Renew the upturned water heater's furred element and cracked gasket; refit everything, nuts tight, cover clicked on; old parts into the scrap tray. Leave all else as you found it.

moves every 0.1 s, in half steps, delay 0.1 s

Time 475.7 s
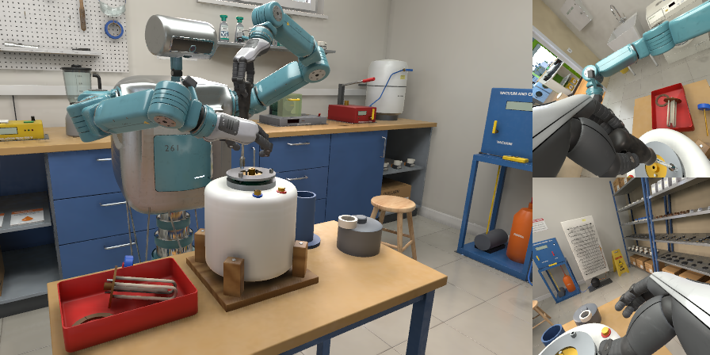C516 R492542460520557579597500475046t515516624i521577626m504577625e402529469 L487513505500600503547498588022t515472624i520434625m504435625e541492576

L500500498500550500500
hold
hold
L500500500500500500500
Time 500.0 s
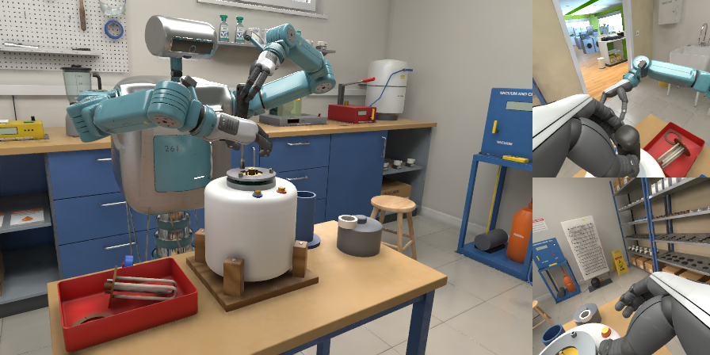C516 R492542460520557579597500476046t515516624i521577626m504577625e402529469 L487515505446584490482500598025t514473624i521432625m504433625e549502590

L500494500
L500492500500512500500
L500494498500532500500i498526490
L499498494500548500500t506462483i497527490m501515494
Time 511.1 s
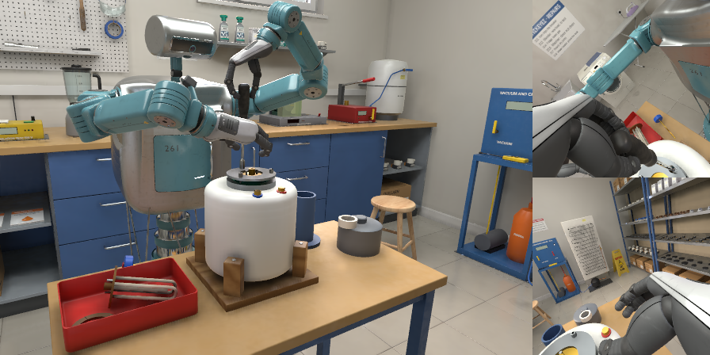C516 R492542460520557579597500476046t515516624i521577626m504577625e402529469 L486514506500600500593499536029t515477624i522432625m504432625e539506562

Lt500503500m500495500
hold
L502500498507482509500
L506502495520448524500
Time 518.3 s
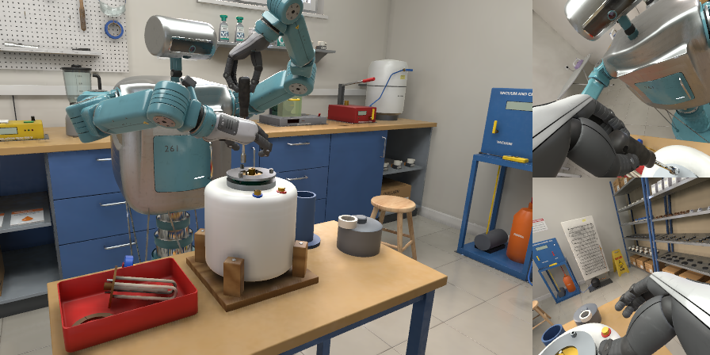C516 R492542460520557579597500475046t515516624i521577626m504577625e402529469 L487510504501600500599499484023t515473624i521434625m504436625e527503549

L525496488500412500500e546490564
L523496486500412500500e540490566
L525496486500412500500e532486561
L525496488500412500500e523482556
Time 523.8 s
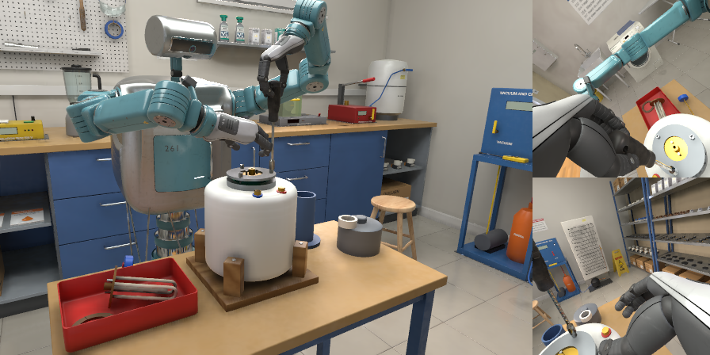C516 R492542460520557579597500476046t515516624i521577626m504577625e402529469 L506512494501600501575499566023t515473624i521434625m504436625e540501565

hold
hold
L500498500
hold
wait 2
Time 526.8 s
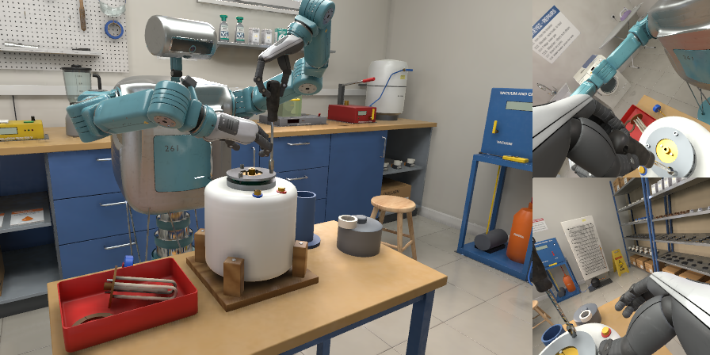C516 R492542460520557579597500476046t515516624i521577626m504577625e402529469 L505512495502600500597498523023t515473624i520434625m503437625e533502555

L502506500
hold
hold
hold
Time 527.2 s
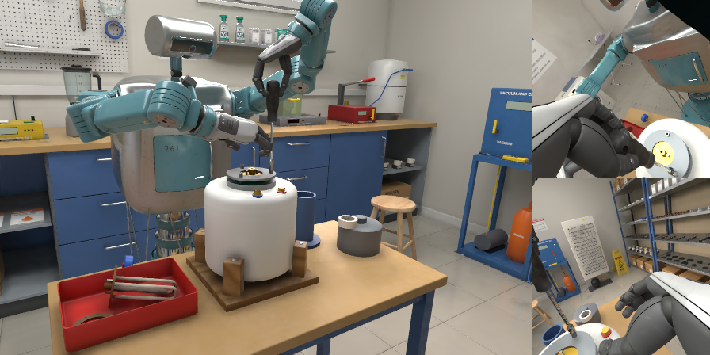C516 R492542460520557579597500476046t515516624i521577626m504577625e402529469 L505512495501600500600499503023t515473624i520434625m503437625e528502551

L500498498
L502492500
L500490500
hold
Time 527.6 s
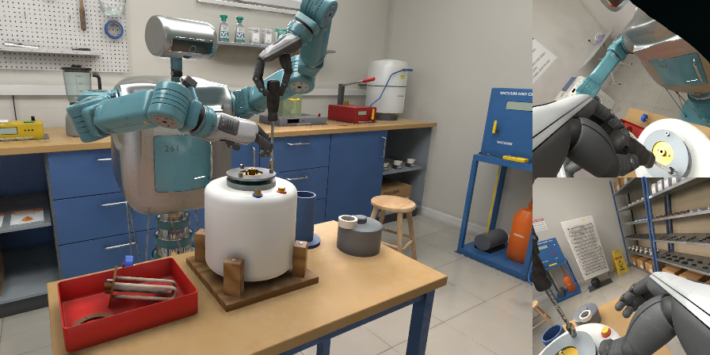C516 R492542460520557579597500476046t515516624i521577626m504577625e402529469 L505511495502600500600498503023t515473624i520434625m503437625e528501550

hold
Lt502469488i500523491m501510496
hold
hold
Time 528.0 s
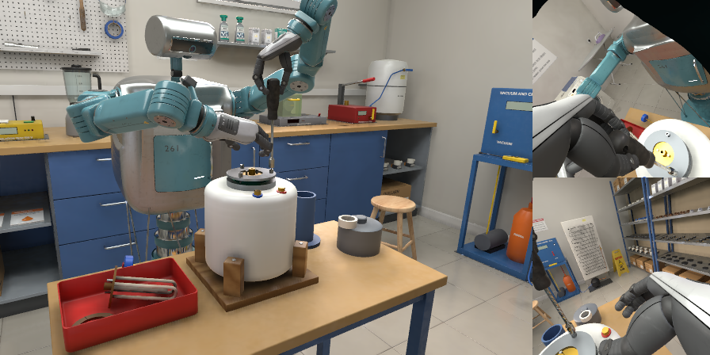C516 R492542460520557579597500476046t515516624i521577626m504577625e402529469 L505511495502600500600498503023t514473624i522434625m503437625e527501550

hold
hold
Lt506470489i497521492e500494504
L500502500
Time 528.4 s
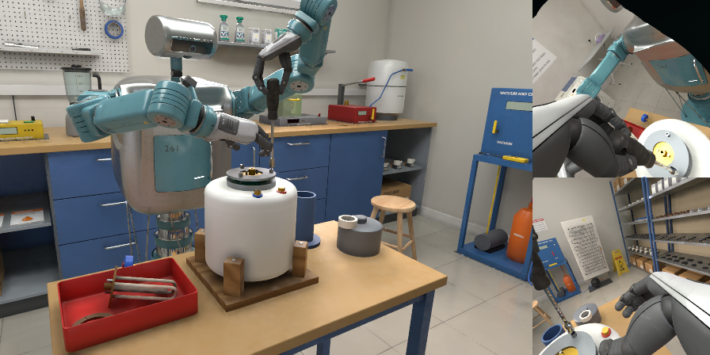C516 R492542460520557579597500476046t515516624i521577626m504577625e402529469 L505511495502600500600498503022t512473624i523435625m503436625e527501550

hold
L500506500
L500508500
L500508500500492500500t507469488
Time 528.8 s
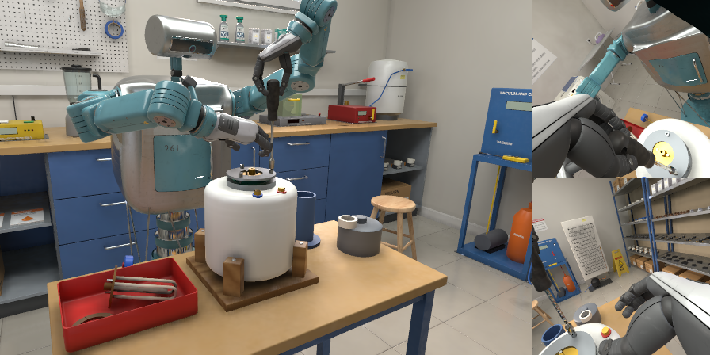C516 R492542460520557579597500476046t515516624i521577626m504577625e402529469 L505512495502600500600498503022t512473624i522434625m503436625e528500551

L500504500500464500500
L500504498500436500500
L500504496500422500500e548500564
L500504496500418500500
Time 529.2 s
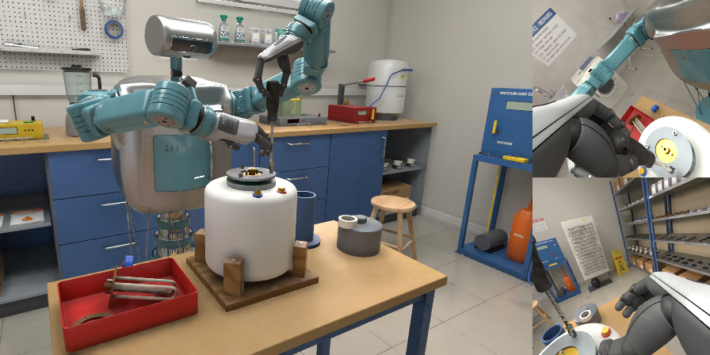C516 R492542460520557579597500476046t515516624i521577626m504577625e402529469 L505512495502600500594498533022t513473624i522434625m503437625e533502556

L500506496500416500500
L500506496500422502500
L502506496500450502500
hold
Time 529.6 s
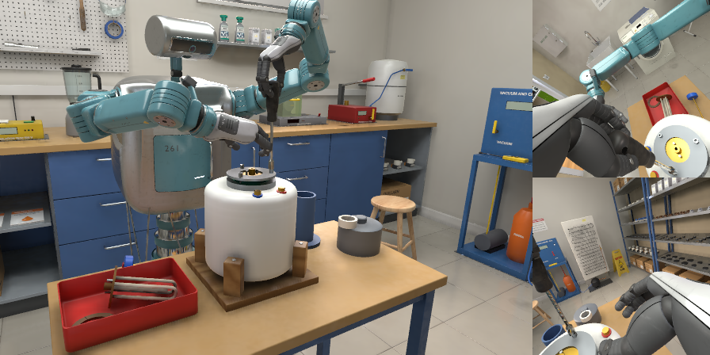C516 R492542460520557579597500476046t515516624i521577626m504577625e402529469 L505512494501600501563498578022t514473624i522434625m503437625e540500568

L500506498500496500500
hold
hold
L502498500t507469488i498522491
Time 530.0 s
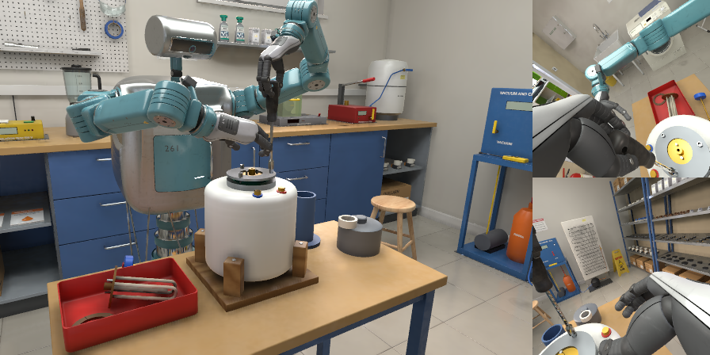C516 R492542460520557579597500476046t515516624i521577626m504577625e402529469 L504512494501600501559499580022t514473624i522434625m503437625e541500569

L502492498
L500490498
hold
hold
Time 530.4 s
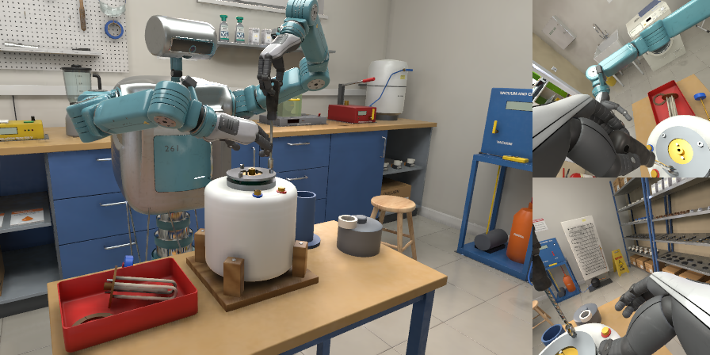C516 R492542460520557579597500476046t515516624i521577626m504577625e402529469 L505511494501600502559498580023t517473624i520434625m503438625e540499569

hold
L502498500
L504498502
L504498504t502469488i500523491m501508496
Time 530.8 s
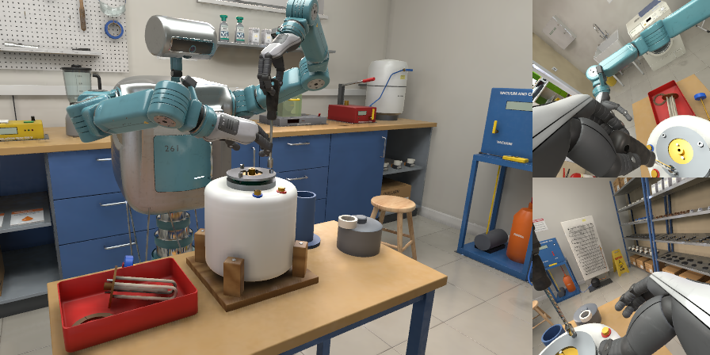C516 R492542460520557579597500476046t515516624i521577626m504577625e402529469 L505511494501600501559498580023t517473624i520434625m503438624e540499569

hold
L502500502
hold
hold
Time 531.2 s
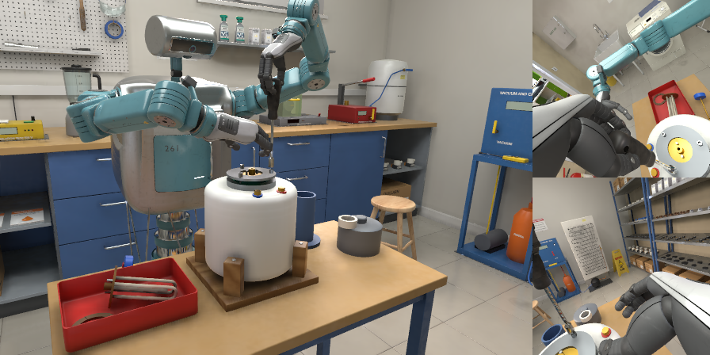C516 R492542460520557579597500476046t515516624i521577626m504577625e402529469 L505511494501600501559498580022t516473624i522434625m503437624e541499569

L500500500
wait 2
L500504500
L500506500
L500508500
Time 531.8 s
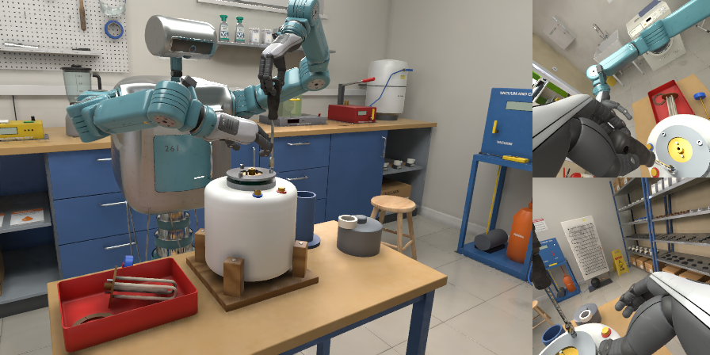C516 R492542460520557579597500476046t515516624i521577626m504577625e402529469 L506511494501600501559498580022t515473624i522434625m504437624e541499569

L500508500500492500500
L500506498500464500500e504488522
L500504498500436500500
L500504498500422500500
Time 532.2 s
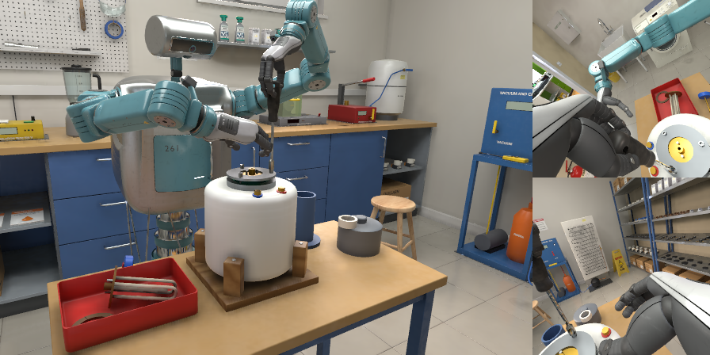C516 R492542460520557579597500476046t515516624i521577626m504577625e402529469 L506512494501600502551498586022t515473624i523434625m504437624e542499571

L500504498500418500500
L502504498500416500500e479456512
L500504498500422500500
L500504498500450500500
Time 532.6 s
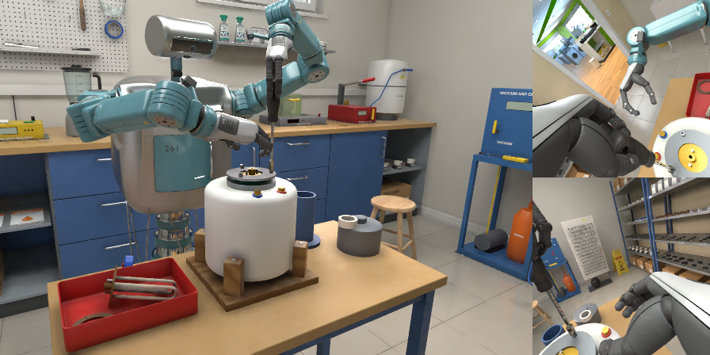C516 R492542460520557579597500476046t515516624i521577626m504577625e402529469 L506512494500600502495498600022t515473624i523434625m504437624e539491575

hold
L502504500500496500500
hold
hold
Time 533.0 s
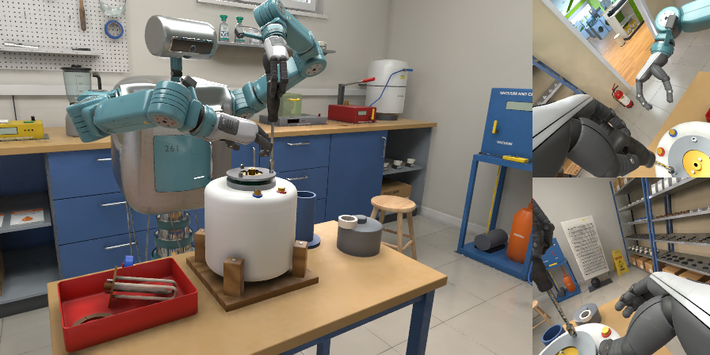C516 R492542460520557579597500476046t515516624i521577626m504577625e402529469 L506512494499600501473499596022t515473624i523434625m504437624e537488575

L500504500500468500500
L500504498500434500500
L500504498500420498500e453458474
L502504498500424498500
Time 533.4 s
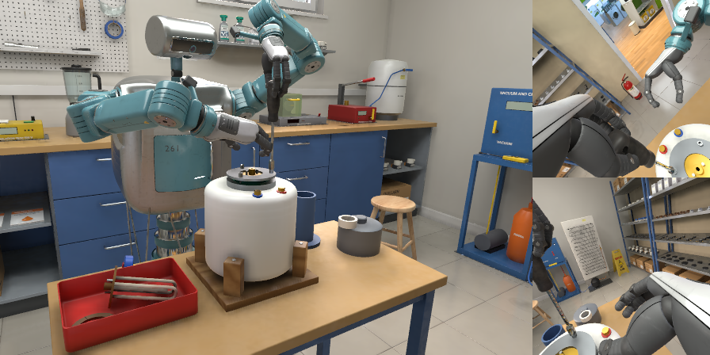C516 R492542460520557579597500476046t515516624i521577626m504577625e402529469 L506512494498600501452499588022t515473624i523434625m504437624e534485573

L502504500500450500500
hold
hold
hold
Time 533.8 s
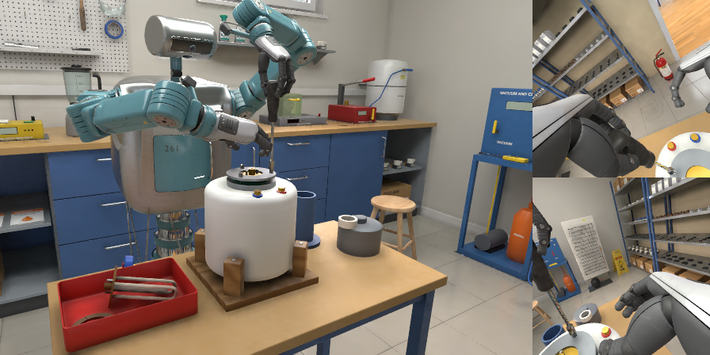C516 R492542460520557579597500476046t515516624i521577626m504577625e402529469 L506512493498600500424499565022t515473624i523434625m504437624e527480569

hold
L500506498502466500500
L502506498502434500500
L500506498502420498500e432470462
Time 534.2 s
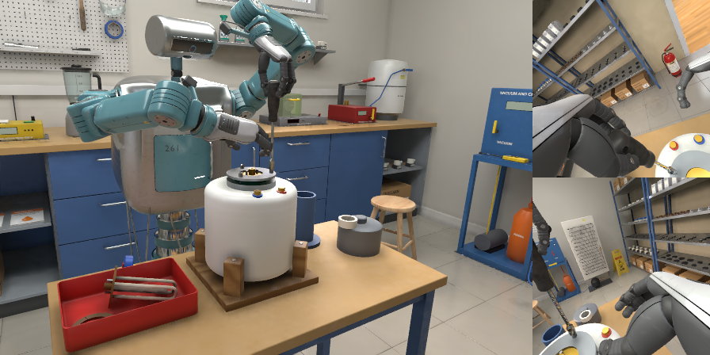C516 R492542460520557579597500476046t515516624i521577626m504577625e402529469 L506512494498600500415498552022t515473624i523434625m504437624e526479568

L502506500500424498500e431470468
L502504500500450500500t506469488m501509497
hold
hold
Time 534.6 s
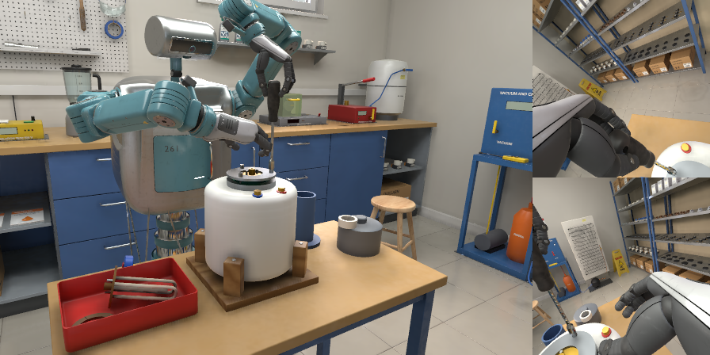C516 R492542460520557579597500476046t515516624i521577626m504577625e402529469 L506512493498600499401498512022t515473624i523434625m504437624e514475562

hold
hold
L500496500
L500490500
L498488500
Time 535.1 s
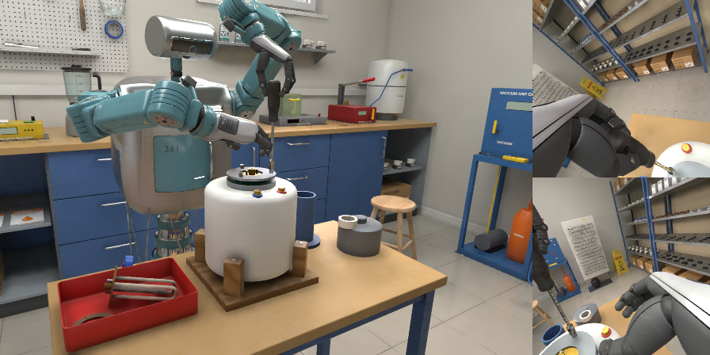C516 R492542460520557579597500476046t515516624i521577626m504577625e402529469 L506512493498600500401498511022t516473624i523434625m504437625e513475561

L498492500
hold
hold
hold
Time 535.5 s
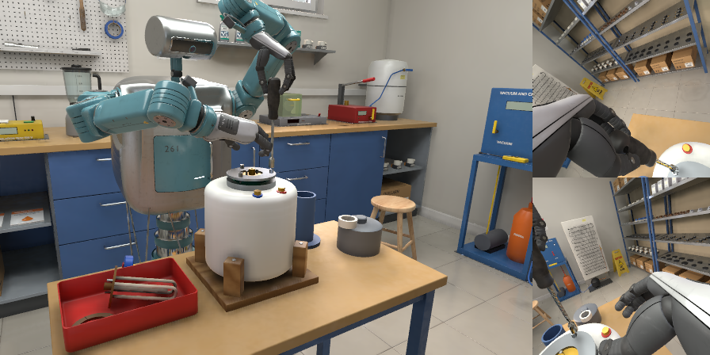C516 R492542460520557579597500476046t515516624i521577626m504577625e402529469 L506510493498600500401498511022t516473624i523434625m504437625e513474561

L500498504
L501498506
L501500506
L498500504
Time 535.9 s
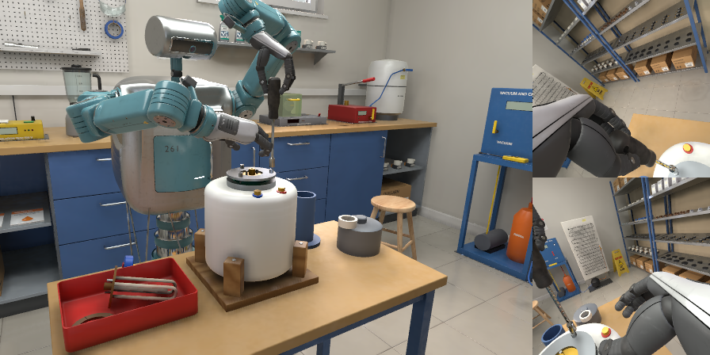C516 R492542460520557579597500476046t515516624i521577626m504577625e402529469 L506510494498600500401499512022t516473624i523434625m504437625e513474562

L498500504
hold
L500502500
hold
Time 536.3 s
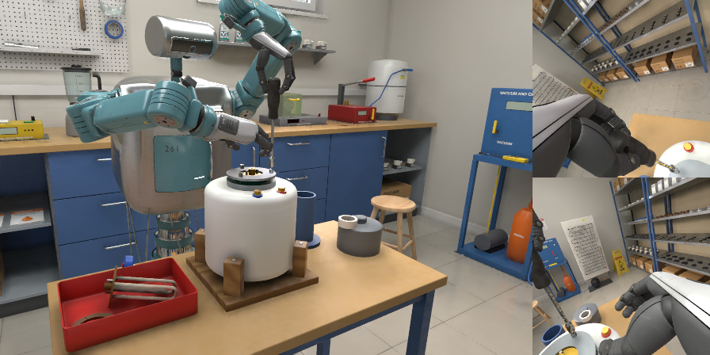C516 R492542460520557579597500476046t515516624i521577626m504577625e402529469 L506510495498600500401498512022t516473624i523434625m504437625e513474562

hold
hold
L500498502
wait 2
L498498500
L498500500
L500504500
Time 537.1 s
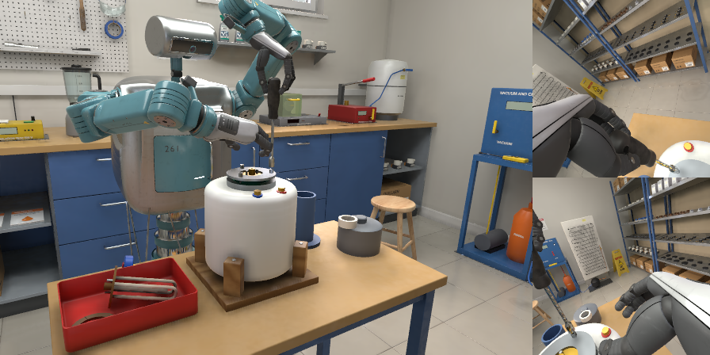C516 R492542460520557579597500476046t515516624i521577626m504577625e402529469 L506510495498600500401498512022t516473624i523434625m504437625e513474562

L500508500
L500508500500506500500
L502504500500534500500
L502502502500564500500
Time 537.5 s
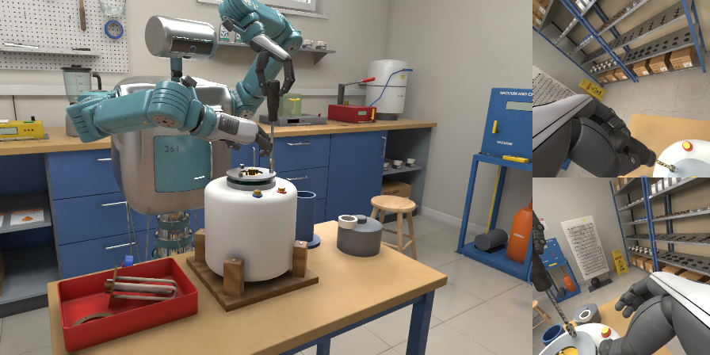C516 R492542460520557579597500476046t515516624i521577626m504577625e402529469 L506512495498600500401499516022t516473624i523434625m504437625e514474563

L504500502500580500500e557512549
L504500500500582500500
L502500500500582500500
L502500500500576500500
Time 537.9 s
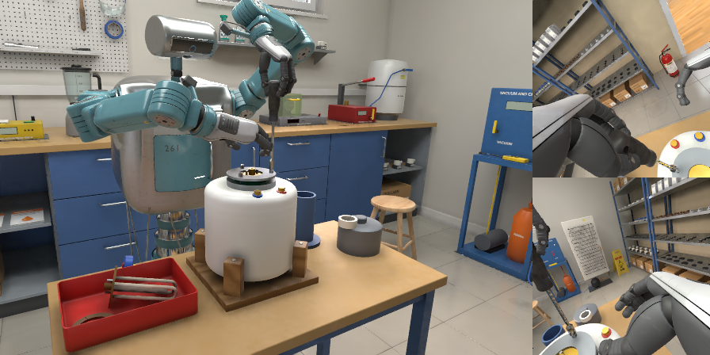C516 R492542460520557579597500476046t515516624i521577626m504577625e402529469 L506512495499600501425499567022t516473624i523434625m504437625e525477571

L502500500500548500500
L500500500500518500500
hold
hold
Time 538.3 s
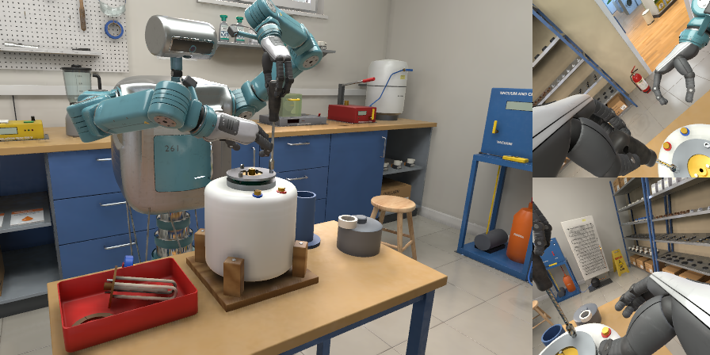C516 R492542460520557579597500476046t515516624i521577626m504577625e402529469 L507512495499600501448499585022t516473624i523434625m504437625e533482575

Lt503468488i497523491
L502500500500518500500
L500502498500548500500e524522516
L502502498500572500500
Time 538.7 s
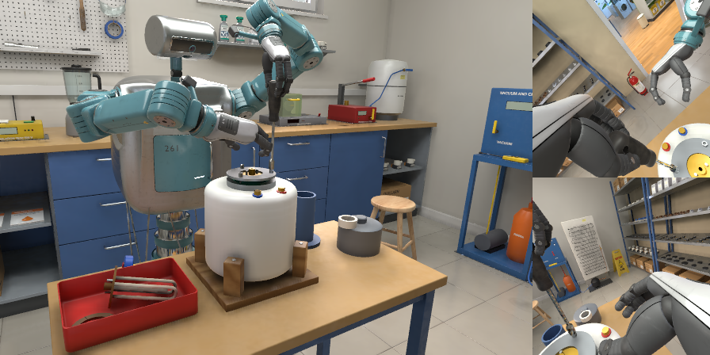C516 R492542460520557579597500476046t515516624i521577626m504577625e402529469 L507512495500600501456499590023t516473624i520434625m504437625e533483575

L504502498500580502500
L504502498500564500500
L500502500500532500500
L498498500
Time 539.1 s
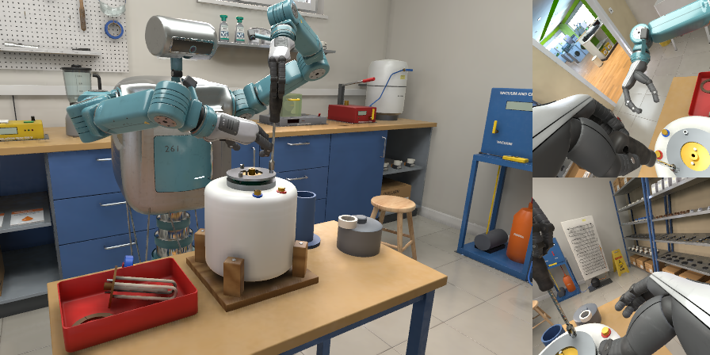C516 R492542460520557579597500476046t515516624i521577626m504577625e402529469 L507513494500600501500499600023t516473624i520434625m504437625e540491577

hold
hold
L500508500t503463484i500527489m501511495
L500514502t503465485i500525490
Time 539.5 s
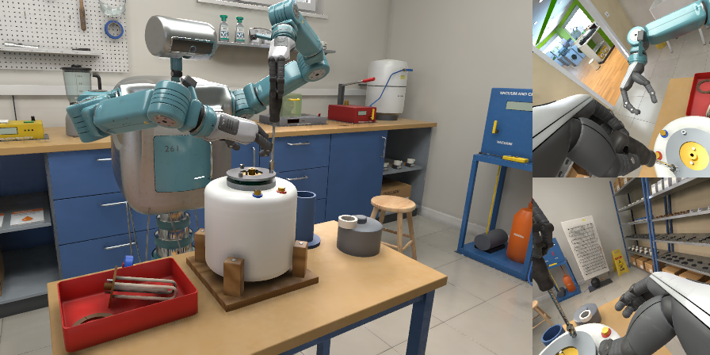C516 R492542460520557579597500476046t515516624i521577626m504577625e402529469 L507512494500600501504499600023t516473624i520434625m504437625e540492577

L500512502t501487497i501509498m501504499
Lt500501500i502500500m500499500
Li501499500m500498500
Lt499501500i500498500m500498500
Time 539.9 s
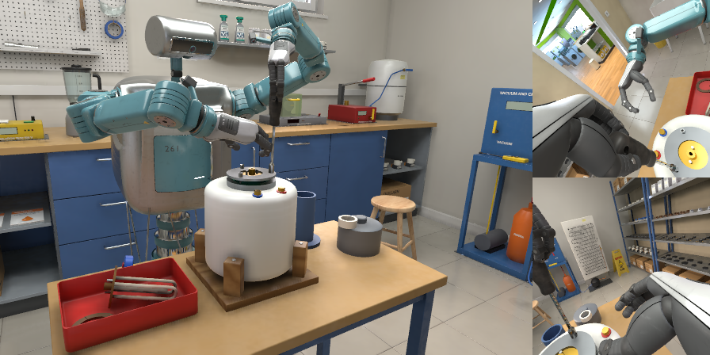C516 R492542460520557579597500476046t515516624i521577626m504577625e402529469 L507514494500600501504499600026t516476625i519433625m504436625e541493577

Lt500501500i501498500m500498500
Lt500505500i501494500m500493500
Lt499507499i501492500m500491500
Lt499505500i501494500
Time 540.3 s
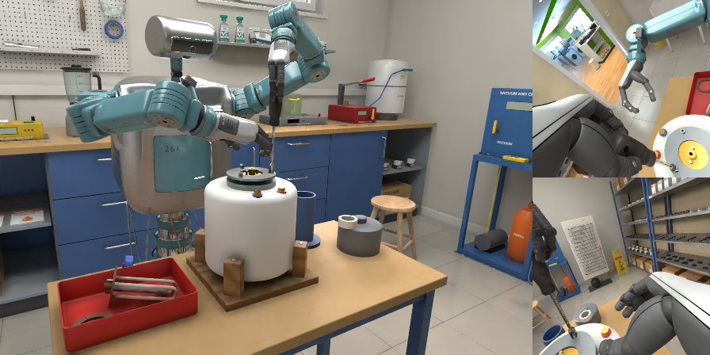C516 R492542460520557579597500476046t515516624i521577626m504577625e402529469 L507514494500600501504499600033t516478625i520428625m504431625e541493577

Lt499501500i501499500
L500500500498496502500
L502502500491472513500e504494522
L504502502484444526500
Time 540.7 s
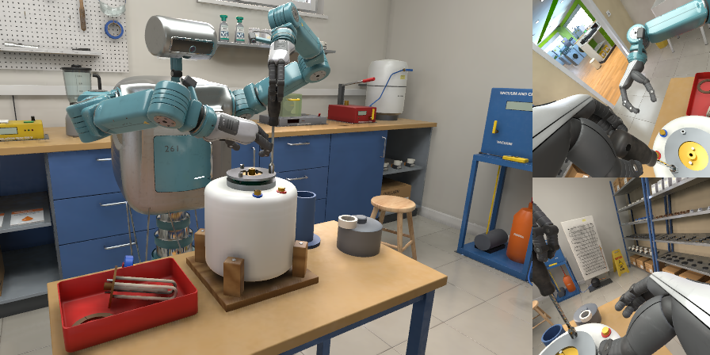C516 R492542460520557579597500476046t515516624i521577626m504577625e402529469 L507514494498600500500500600041t515481624i521425625m504426625e541493577

L503500506479430534500
L503502506477426536500
L503502506477426536500
L501502506477426534500
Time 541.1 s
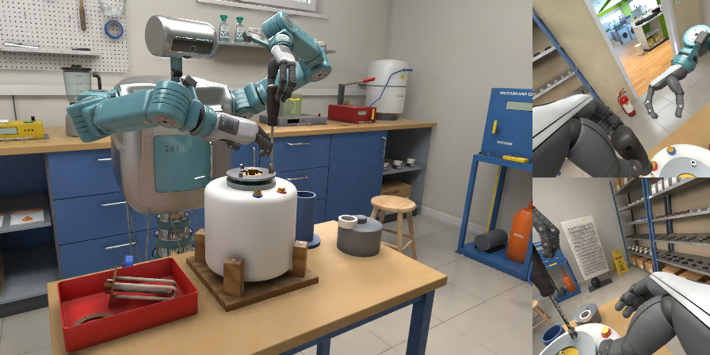C516 R492542460520557579597500476046t515516624i521577626m504577625e402529469 L507515494479596480451508587040t515481624i521426625m504426625e543492585

L499502506477426534500e491482511
L498504504479430534500t500496500i500503500m500503500
L498502502488456521500t500494500i500505500m500505500
L500502500497484508500
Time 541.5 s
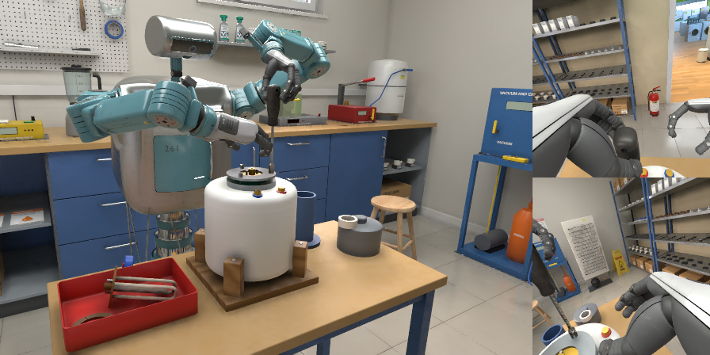C516 R492542460520557579597500476046t515516624i521577626m504577625e402529469 L506515495474585454414501552037t515479624i521427625m504427625e542489587

L500500500t500495500i500505500m500505500
Lt500496500i500505500m500505500
Lt500499500i500505500m500505500
Li500501500m501500500
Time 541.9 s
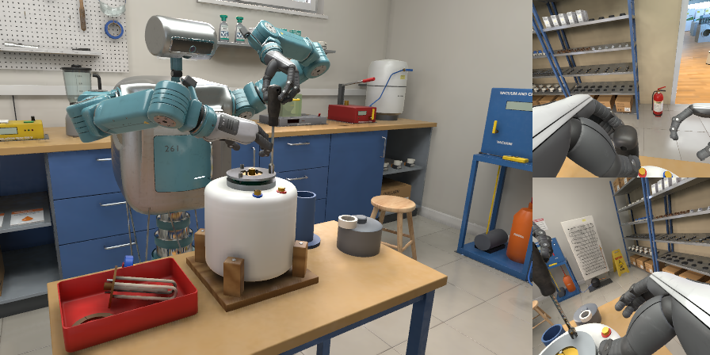C516 R492542460520557579597500476046t515516624i521577626m504577625e402529469 L506515495474584453413500549028t515475625i521432626m504432626e541489587

Lt502477493i500513496m501506497
Lt505457480i499525489m501512494
Lt508447468i499534482m501519491
L500498500t507449470
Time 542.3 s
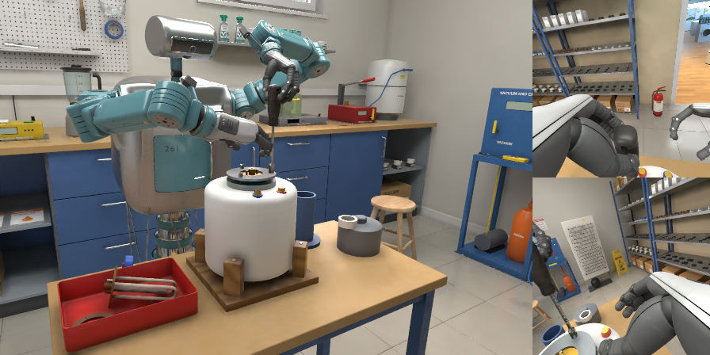C516 R492542460520557579597500476046t515516624i521577626m504577625e402529469 L506515495474584453413500549023t515472624i521434625m504433625e541489587

L500494500t507450469i499535482m501519492
L500492500498502500500
L502492500498522500500t507450469
L504496498500544500500
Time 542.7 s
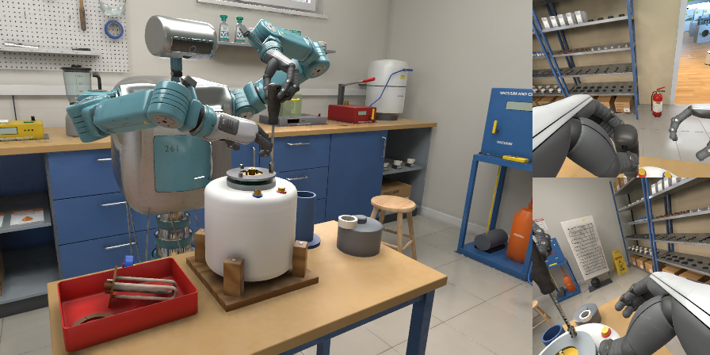C516 R492542460520557579597500476046t515516624i521577626m504577625e402529469 L506514494473584453414501551023t516471624i522434625m505433625e541489587

L506498497500556500500
L506500495500560500500
L504500496500564500500e519538508
L503500494500564500500
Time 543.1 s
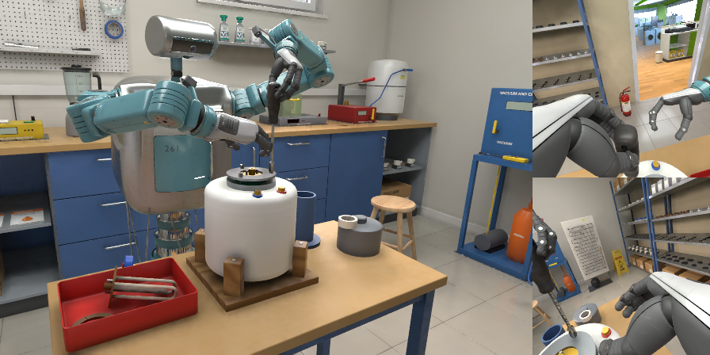C516 R492542460520557579597500476046t515516624i521577626m504577625e402529469 L507514494456584469442500581023t516471624i522434625m505433625e547497590

L503500494500564500500
L502498496498560500500
L500498498498538500500
hold
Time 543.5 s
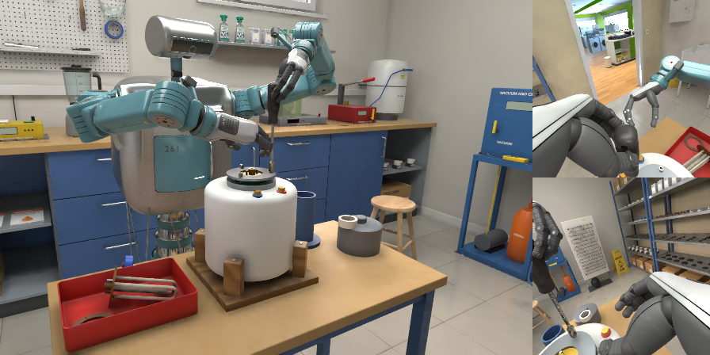C516 R492542460520557579597500475046t515516624i521577626m504577625e402529469 L507514494447584490481500598023t516471624i522434625m505433625e549504587

hold
L500500500
hold
hold
L500500498500526500500
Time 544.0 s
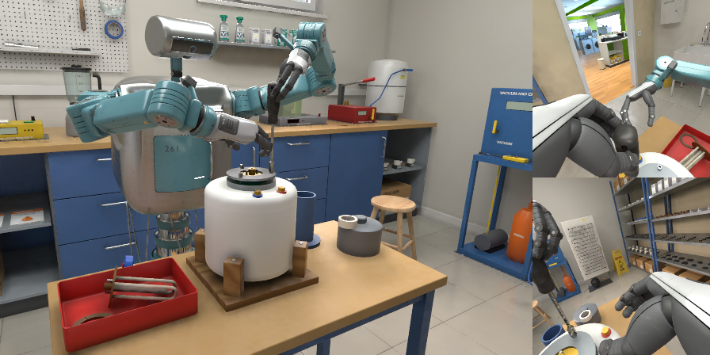C516 R492542460520557579597500476046t515516624i521577626m504577625e402529469 L507514494447584491483500599023t516471624i522434625m505433625e549504586

L501500494500552500500
L501500492500564502500e486510437
L499500492500564502500
L497500494500564500500
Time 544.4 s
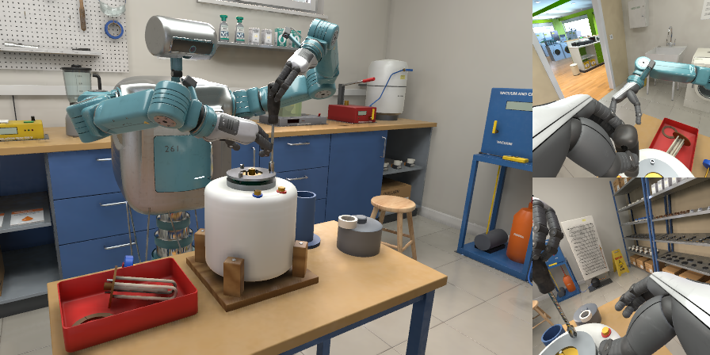C516 R492542460520557579597500476046t515516624i521577626m504577625e402530468 L507514494446584507513500599023t516471624i522434625m505433625e547507578

L495500494500560500500
L498500496500538500500
Lt508450469
L500498502498502500500
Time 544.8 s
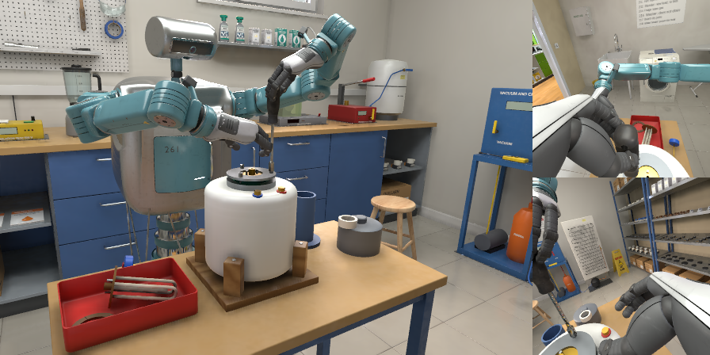C516 R492542460520557579597500476046t515516624i521577626m504577625e402530468 L507514493453584527550500587023t516471624i522434625m505433625e541507563

hold
L500500500500500500500
L500500500502510500500
L500500498502526500500
